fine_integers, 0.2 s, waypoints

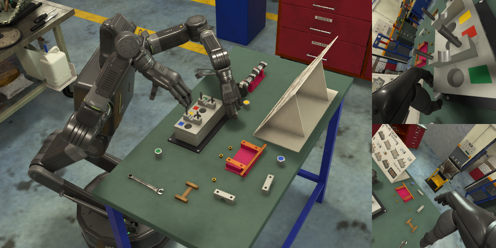R 429 -322 1239, 0 0 -100, 100 0 0, 96, tips 15 -12 123, 21 106 124, 4 106 125, -13 107 122, -28 104 102. L 563 54 885, 28 12 -95, -24 97 5, 39, tips 15 -19 124, 23 -74 125, 7 -74 125, -10 -40 66, -21 -39 60. Camera 797 -1372 2119, -22 71 -67, 97 23 -7
42872,-32234,123910,-22218,-22179,6,9600,1492,-1201,12307,2112,10563,12425,394,10631,12533,-1256,10666,12163,-2816,10434,10224,56273,5392,88469,-3262,28218,1231,3940,1528,-1934,12416,2340,-7365,12504,662,-7383,12499,-980,-3982,6603,-2137,-3898,5960

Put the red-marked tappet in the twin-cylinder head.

42916,-32233,123899,-22220,-22190,11,9600,1492,-1200,12307,2112,10562,12425,393,10631,12533,-1256,10666,12164,-2816,10434,10224,56279,5397,87655,-3279,28153,1283,3919,1540,-1943,12418,2337,-7371,12501,660,-7389,12496,-982,-3983,6556,-2158,-3908,5910
